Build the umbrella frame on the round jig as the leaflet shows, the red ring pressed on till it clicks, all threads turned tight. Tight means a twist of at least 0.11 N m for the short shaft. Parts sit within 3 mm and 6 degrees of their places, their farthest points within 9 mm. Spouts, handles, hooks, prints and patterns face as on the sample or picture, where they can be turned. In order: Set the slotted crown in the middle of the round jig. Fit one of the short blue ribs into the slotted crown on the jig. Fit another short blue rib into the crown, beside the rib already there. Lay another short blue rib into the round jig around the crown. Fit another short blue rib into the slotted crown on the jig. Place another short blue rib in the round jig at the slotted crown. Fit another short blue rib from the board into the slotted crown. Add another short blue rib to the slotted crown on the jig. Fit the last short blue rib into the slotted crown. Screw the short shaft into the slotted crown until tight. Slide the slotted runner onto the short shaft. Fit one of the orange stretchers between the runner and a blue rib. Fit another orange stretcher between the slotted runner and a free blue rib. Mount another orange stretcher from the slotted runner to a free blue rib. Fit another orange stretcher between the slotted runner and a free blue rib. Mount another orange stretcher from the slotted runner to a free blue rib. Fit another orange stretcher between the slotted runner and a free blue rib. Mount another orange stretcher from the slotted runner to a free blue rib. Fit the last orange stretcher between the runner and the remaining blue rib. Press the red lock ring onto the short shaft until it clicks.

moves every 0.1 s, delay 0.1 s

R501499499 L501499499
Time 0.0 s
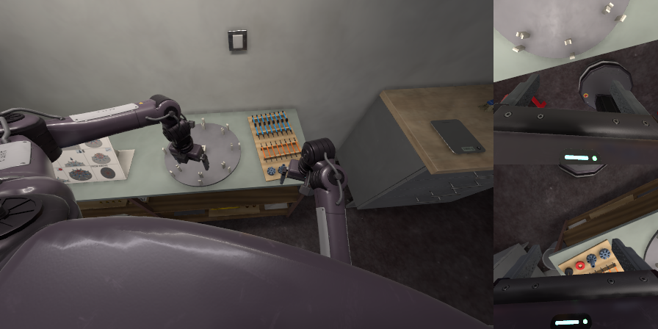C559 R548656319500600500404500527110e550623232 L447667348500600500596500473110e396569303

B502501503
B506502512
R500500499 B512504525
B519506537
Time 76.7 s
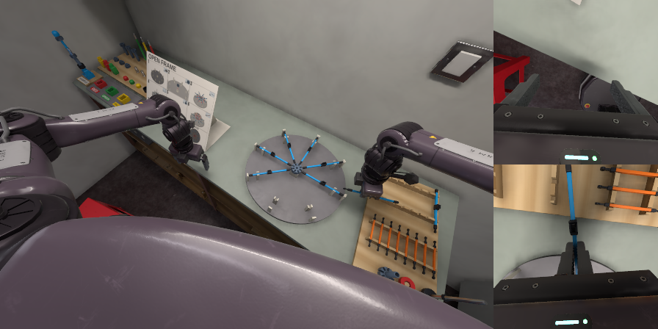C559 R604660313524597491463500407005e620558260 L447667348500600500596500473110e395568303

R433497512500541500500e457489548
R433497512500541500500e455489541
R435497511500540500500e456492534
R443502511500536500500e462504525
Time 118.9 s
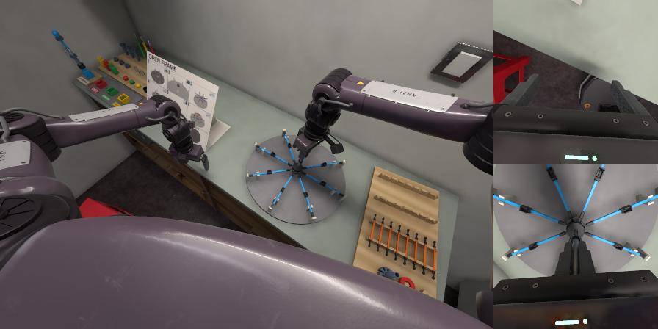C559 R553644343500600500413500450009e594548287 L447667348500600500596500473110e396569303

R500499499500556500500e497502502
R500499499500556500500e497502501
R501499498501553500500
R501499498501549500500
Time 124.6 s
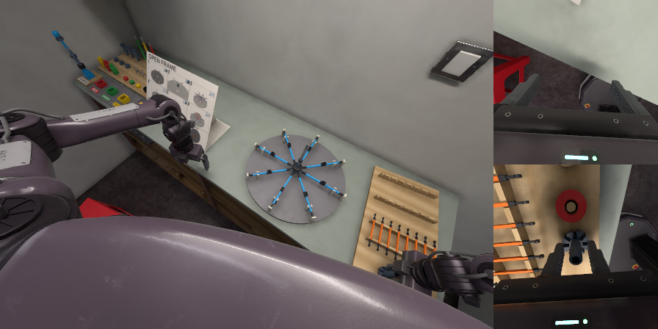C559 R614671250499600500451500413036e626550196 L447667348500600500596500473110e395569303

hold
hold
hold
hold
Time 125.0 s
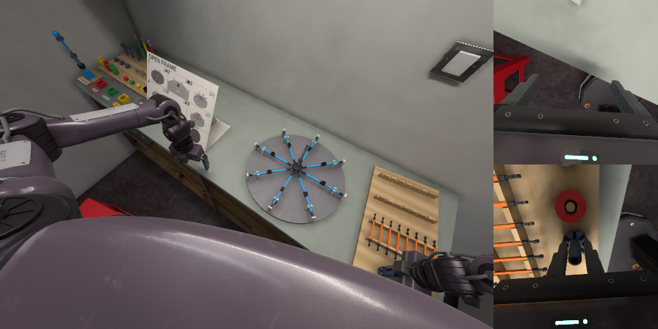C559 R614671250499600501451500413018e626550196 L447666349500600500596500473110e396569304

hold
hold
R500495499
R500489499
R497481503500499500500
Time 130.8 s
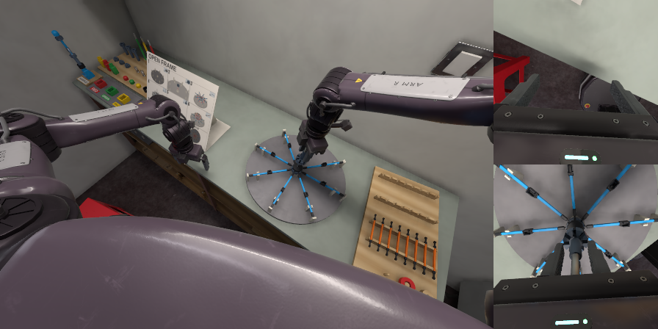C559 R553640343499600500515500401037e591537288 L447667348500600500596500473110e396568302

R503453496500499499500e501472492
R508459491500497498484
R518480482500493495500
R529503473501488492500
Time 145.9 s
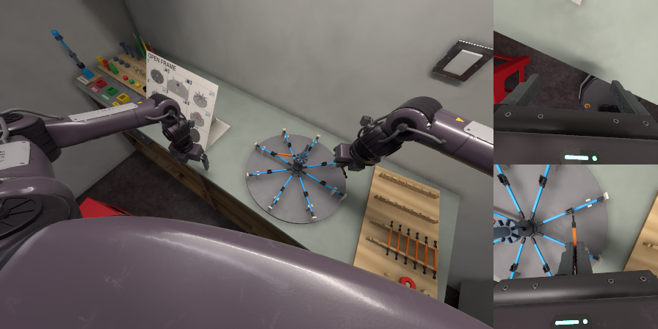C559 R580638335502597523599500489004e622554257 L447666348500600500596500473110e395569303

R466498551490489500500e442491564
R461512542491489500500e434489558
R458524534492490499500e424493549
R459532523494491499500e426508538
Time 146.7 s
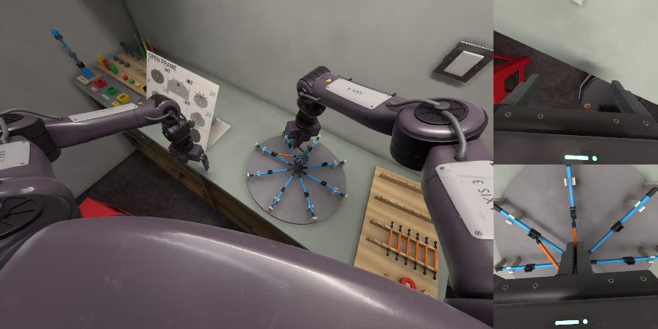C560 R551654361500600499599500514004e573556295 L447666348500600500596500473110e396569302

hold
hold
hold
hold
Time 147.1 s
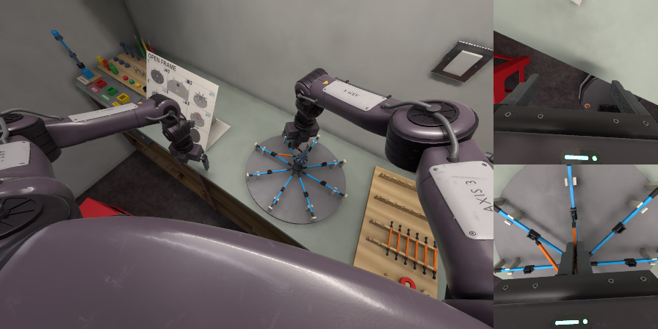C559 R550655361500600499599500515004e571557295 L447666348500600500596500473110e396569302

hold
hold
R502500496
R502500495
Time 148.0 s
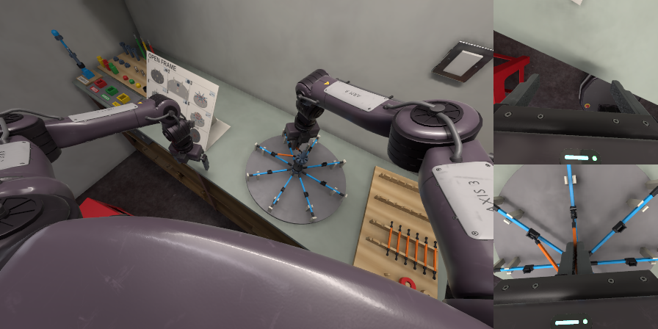C559 R551655361500600499599500515004e572557295 L447666348500600500596500473110e396569302

R501507497
R501509497
R501508497
R500505498500500500516
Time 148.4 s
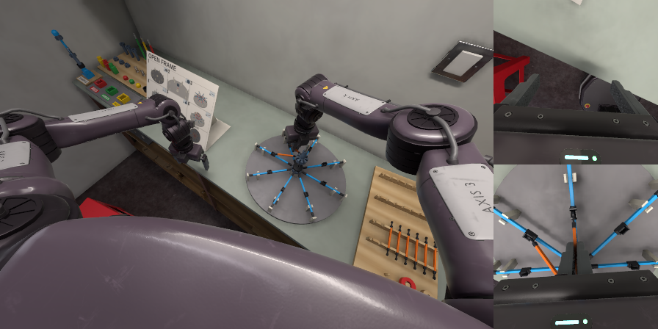C559 R551658360500600500599500516004e572558295 L447666348500600500596500473110e396569302

hold
hold
hold
hold
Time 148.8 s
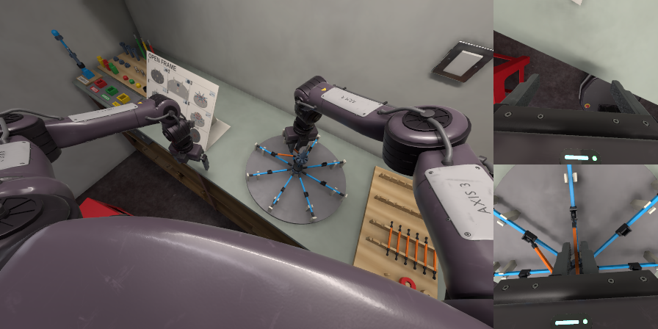C559 R551659360500600500599500516020e571559295 L447666348500600500596500473110e396569302

hold
R501498497
R501494497
R503486498
R509472497501501500500
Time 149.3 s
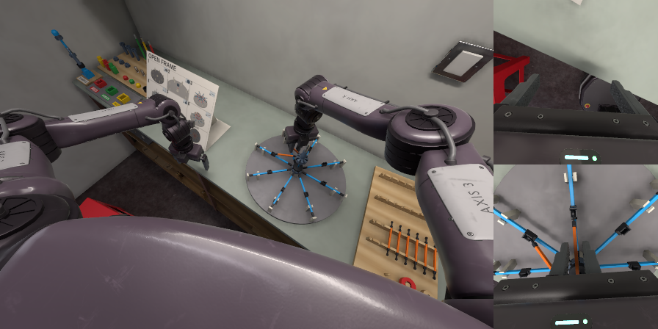C559 R551658360500600500599500516020e572559295 L447666348500600500596500473110e396569302

R519461494503503500500
R535461488505506501500
R547470479507508501500
R549489466508510501500
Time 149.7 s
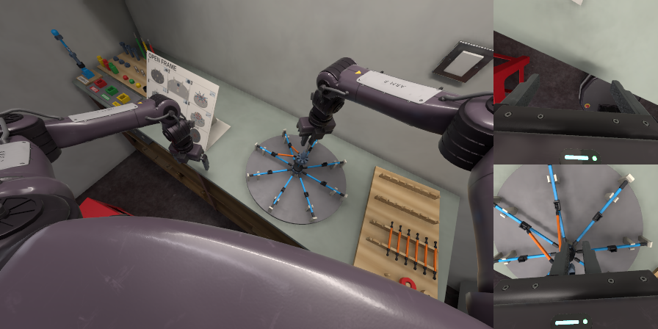C559 R562643357500600506600500509020e588549290 L447666348500600500596500473110e396569302

R544504455509510501500
R537512448509510500500
R533513445509510500500e545504445
R533513444509510499500
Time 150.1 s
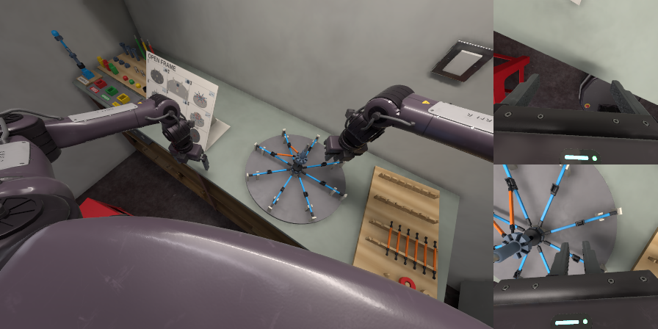C559 R580644338502598520600500494020e614548270 L447666348500600500596500473110e395569302

R534513445510511499500
R536514446509511499500
R538514447509510498500
R540514449509510498500
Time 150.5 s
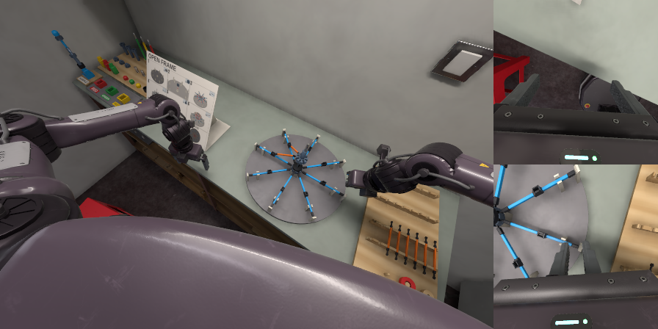C559 R595650314508594533597500477020e629551241 L447666348500600500596500473110e395569303

R542513450509510498500
R543513451509510497500
R542514452509511496500
R539515458508510496500
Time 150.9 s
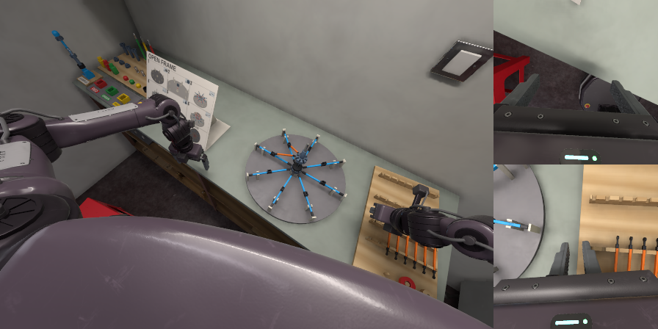C559 R613657293517588543593500462020e629552208 L447666348500600500596500473110e395569303

R534517465507508497500
R524519476506506497500
R513519486504504498500
R505512495
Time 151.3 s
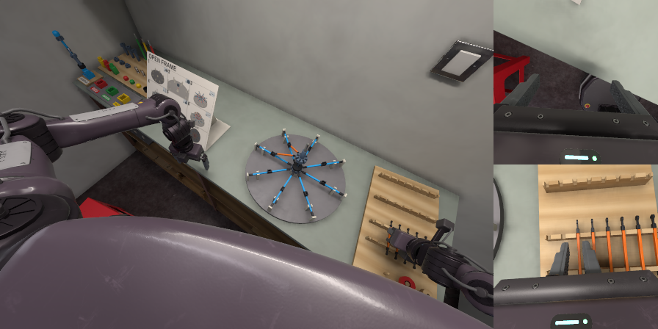C559 R626665280527583549588500452020e626549196 L447666349500600500596500473110e395569304

hold
hold
hold
R499499499
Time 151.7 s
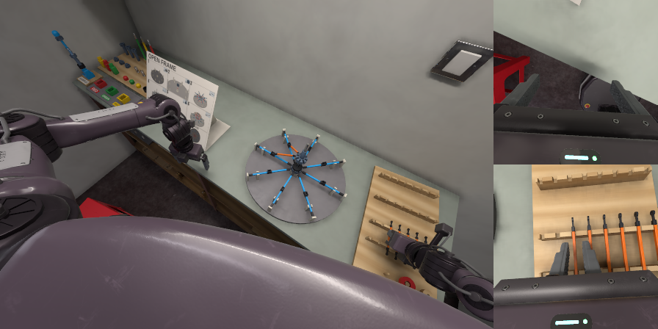C559 R627667279527583549588500452020e627550198 L447666349500600500596500473110e395569303

hold
R498500501
hold
R498499500
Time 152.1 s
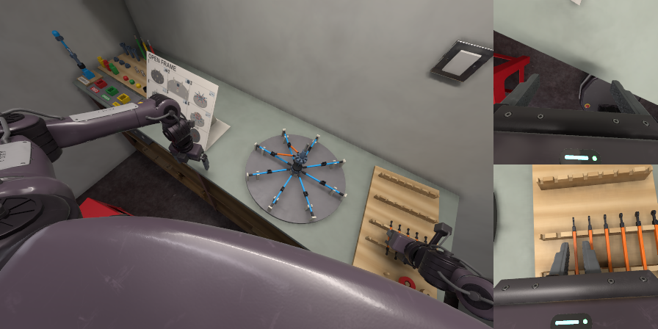C559 R626667279527583549588500452020e627550198 L447666349500600500596500473110e395569303

hold
hold
R500500500
R500502500
R500506500
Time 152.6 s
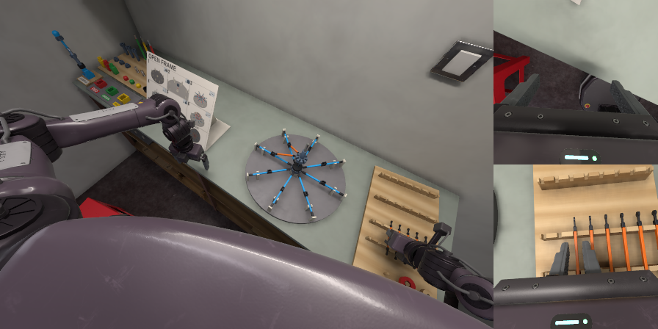C559 R626667279527583549588500452020e627550199 L447666349500600500596500473110e395569303

R500512500
R500515499
R500512499
R499506499500500500480
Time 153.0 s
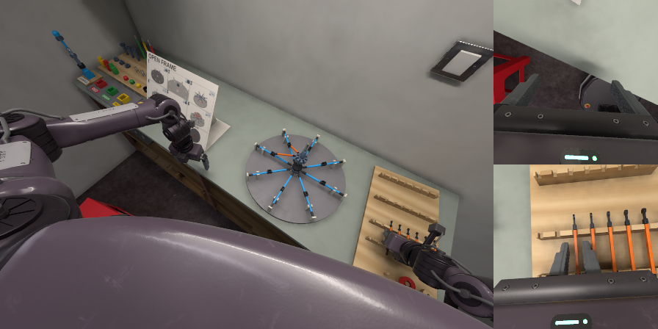C559 R627672280527583549587500452020e628552203 L447666349500600500596500473110e395569303

hold
hold
hold
hold
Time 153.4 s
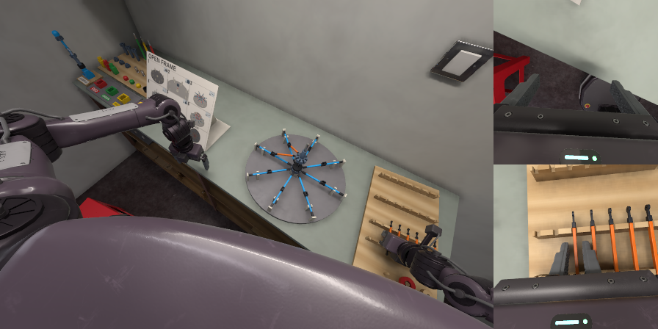C559 R626673279527583549587500452020e629553205 L447666349500600500596500473110e395569303

hold
R500498500
R500493500
R499486500500499500500
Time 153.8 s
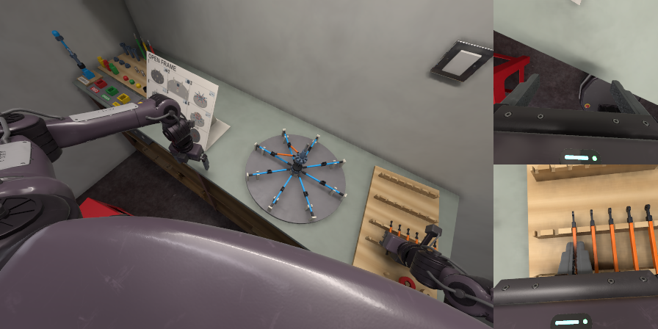C559 R626673279527583549587500452004e629553205 L447666349500600500596500473110e395569303

R493479504499495500500
R484476508498489501500e497490488 Le501501501
R470478519495480502500
R456483526492471503500
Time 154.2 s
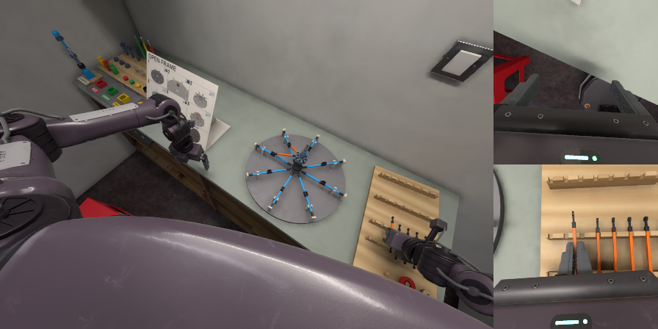C559 R623665282523584550591500459004e627549199 L447666349500600500596500473110e395569303

R448482534491466502500
R444481535490464501500
R442480535490464499500
R443480534490464498500e504512565
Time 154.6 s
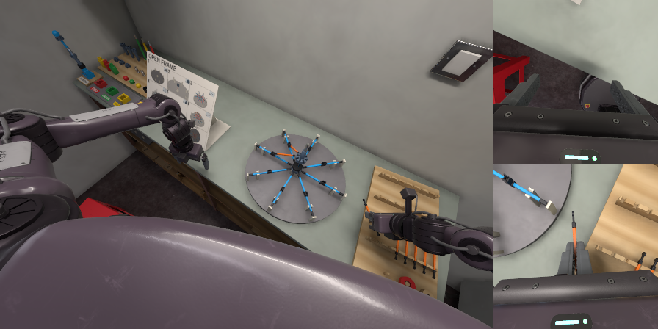C559 R602657296497590543600500507004e629552208 L447666349500600500596500473110e395569303

R444480534490463496500
R446480534491463494500
R446481533492463494500
R447480533493463493500
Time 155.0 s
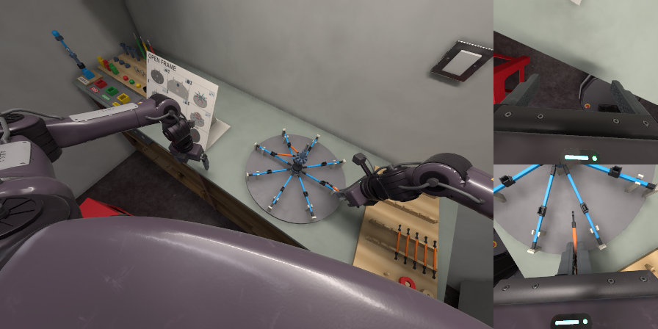C559 R577649311483596523581500559004e629556238 L447666348500600500596500473110e395569303

R447479534494464492500e458488582
R447480535495464491500
R448488534496464490500e437479570
R451500532498465490500e432480558
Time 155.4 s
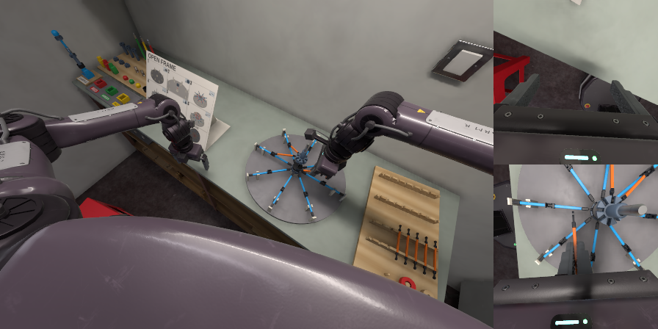C559 R555640327487599505537500593004e612551272 L447666348500600500596500473110e395569302

R460516528500469492500
R470529521501475494500
R484533511501485497500
R494529504501493499500
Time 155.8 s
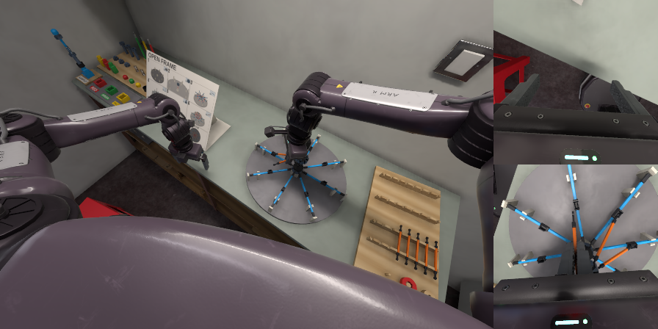C559 R538646339499600499491501600004e586548291 L447666348500600500596500473110e396568302

R499518500
R500506498
hold
R500500498
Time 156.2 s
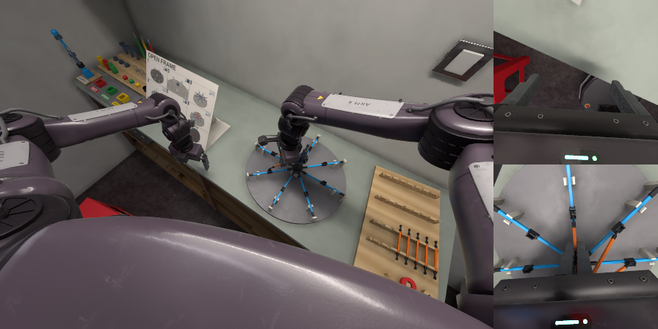C559 R536654341501600500485501599004e581552293 L447665348500600500596500473110e395568302

hold
hold
hold
hold
R502499498
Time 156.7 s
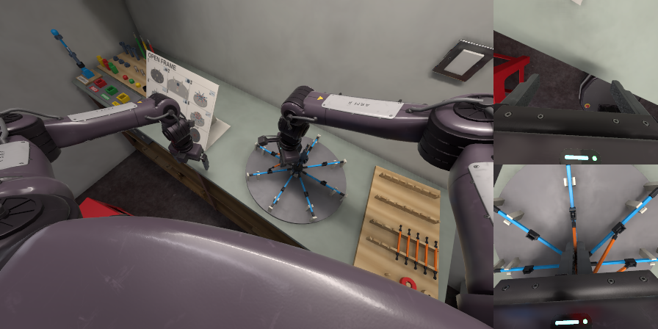C559 R536654341500600500485501599004e582552293 L447666348500600500596500473110e396568302

hold
R502499498
hold
hold
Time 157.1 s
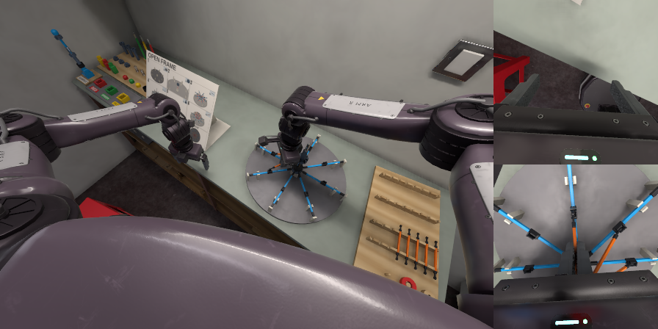C559 R536654341500600499485501599004e582552293 L447666348500600500596500473110e396568302

hold
R501501499
R502503499
R502507499
R502510499
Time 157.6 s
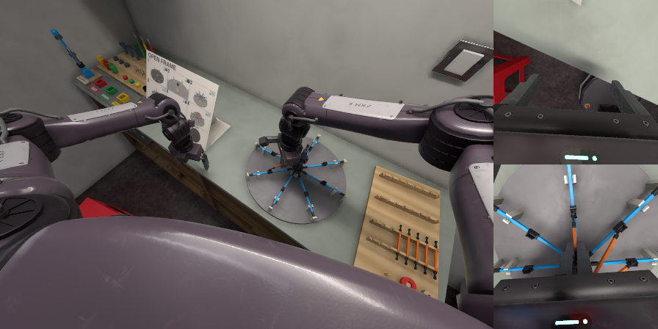C559 R536655341500600499485501599004e582552293 L447666348500600500596500473110e396569302

R501508499
R500504499501500500516
R500502498
hold
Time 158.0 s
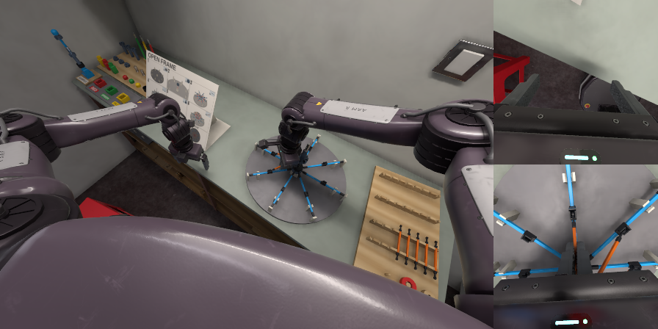C559 R536658341501600500485500599004e581554293 L447666348500600500596500473110e396568302

hold
hold
hold
R501498499
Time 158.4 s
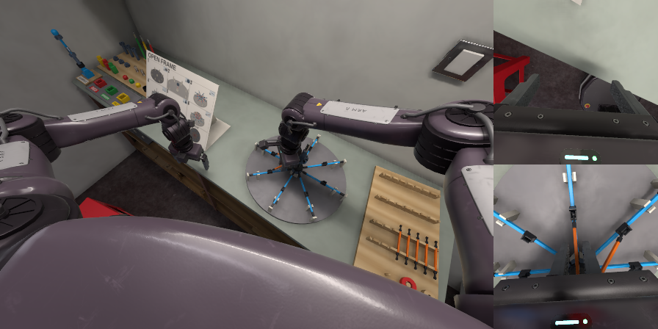C559 R537659341500600500485500599020e581555293 L447666348500600500596500473110e396568302

R501493499
R501486498500501500500
R506472495500505501500
R513459489500510503500
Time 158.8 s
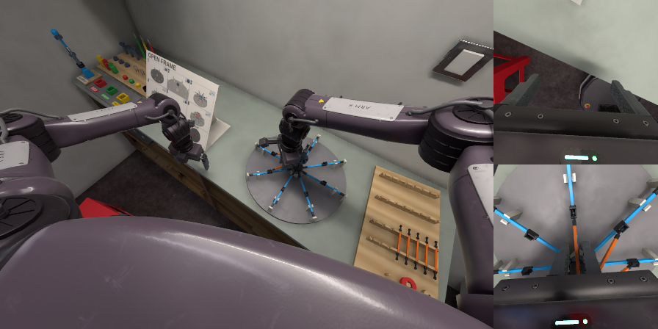C559 R537654340500600500486500599020e582553292 L447666348500600500596500473110e396568302

R526458480500519506500
R538467471500527508500
R547483465501532509500
R551497462502535509500
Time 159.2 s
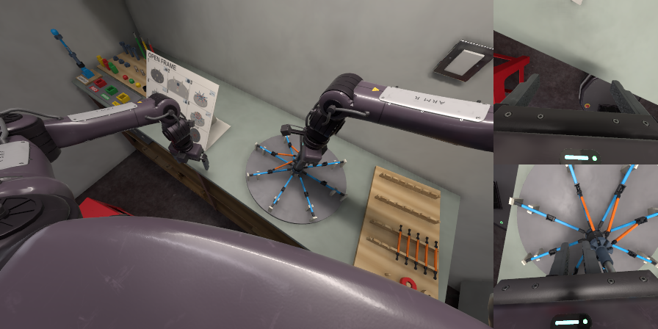C559 R549639331491600502519499598020e602546282 L447666348500600500596500473110e396568302

R553505461503536509500
R553507462504535508500
R554507463506535507500e534506420
R555506463507535507500e523502416
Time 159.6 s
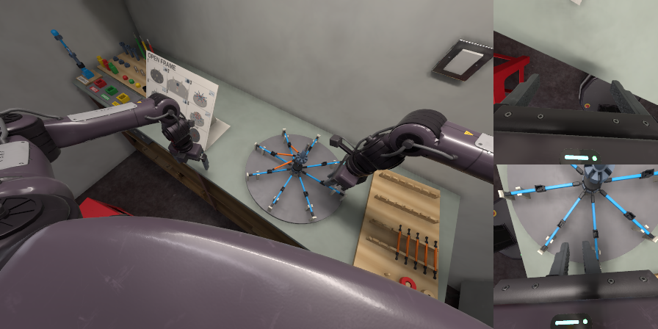C559 R572641315483597516567500574020e625551252 L447666348500600500596500473110e395569302

R556507462508535506500e512500414
R556507463508535504500
R557506463509536503500
R558508463510536502500
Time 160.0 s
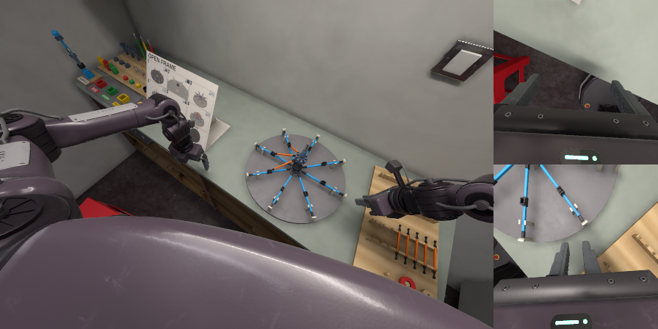C559 R596644300489593535596500529020e630551215 L447666348500600500596500473110e395569303

R558514463510535501500
R557523463509535499500
R553534466508533498500e493497483
R545542471508528498500e504503506
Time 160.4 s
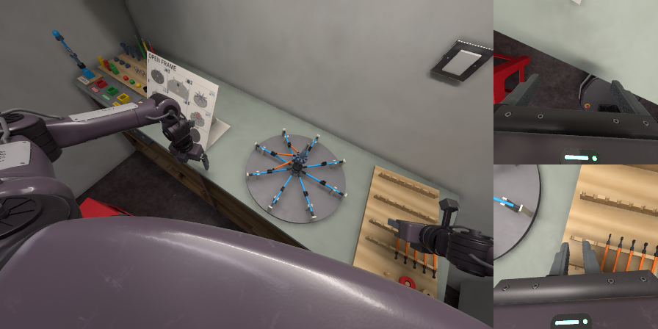C559 R621652284512587548597500476020e624547190 L447666349500600500596500473110e395569304

R530536480506519497500e509503519
R516525489503511498500e509504521
R505513496501505499500e506505514
Re503502507
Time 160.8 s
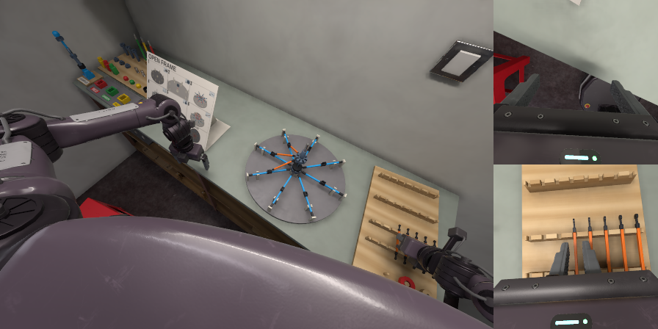C559 R633667276527583549588500452020e625548194 L447666349500600500596500473110e395569303

hold
hold
hold
hold
hold
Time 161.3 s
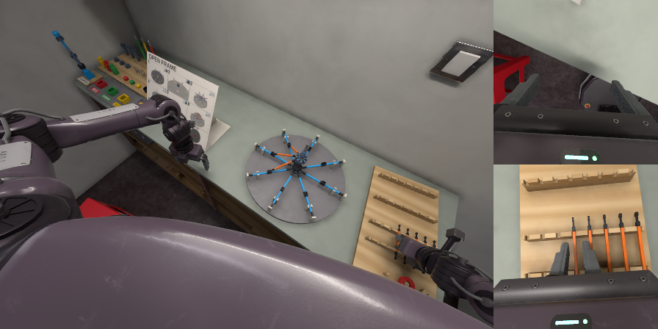C559 R633667276527583549588500452020e626549196 L447667349500600500596500473110e396569303

hold
hold
R498499500
hold
hold
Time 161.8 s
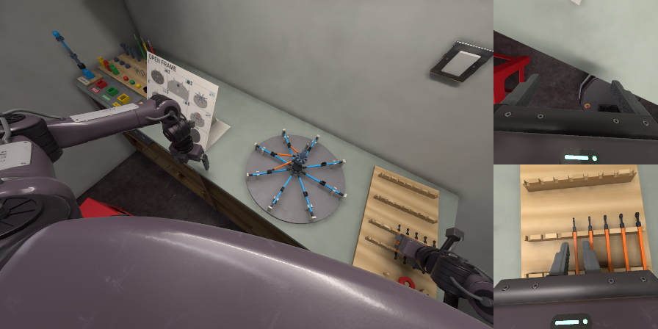C559 R632667276527583549588500452020e626549196 L447667349500600500596500473110e395569303

hold
R500503499
R500507499
R499512500501500500500
R499515500
